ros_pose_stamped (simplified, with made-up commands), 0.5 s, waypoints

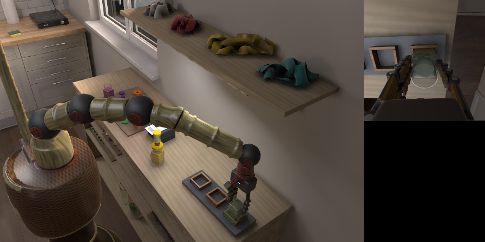R 547 -642 104, 0 0 -100, 0 -100 0, 55. Base. Camera -130 -1107 1112, 50 63 -60, 79 -61 2
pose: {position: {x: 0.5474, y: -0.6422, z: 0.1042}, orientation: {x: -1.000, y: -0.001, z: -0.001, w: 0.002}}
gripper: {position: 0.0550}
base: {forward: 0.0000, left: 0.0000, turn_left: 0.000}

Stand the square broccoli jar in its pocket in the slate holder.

pose: {position: {x: 0.5472, y: -0.6420, z: 0.0999}, orientation: {x: -1.000, y: -0.001, z: -0.001, w: 0.002}}
gripper: {position: 0.0402}
base: {forward: 0.0002, left: 0.0000, turn_left: 0.000}
